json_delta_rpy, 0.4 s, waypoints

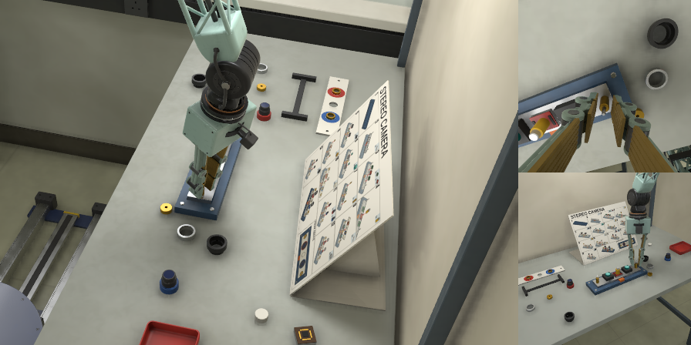R 645 188 867, -18 10 -98, -50 -87 0, 25. Base. Camera 889 -829 1851, -9 74 -67, 98 19 8

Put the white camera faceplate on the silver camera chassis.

{"arm": {"position": {"x": 3.9, "y": 8.0, "z": 40.1}, "rotation": {"roll": -0.1, "pitch": -0.3, "yaw": -1.5}, "grip": 0.37}}
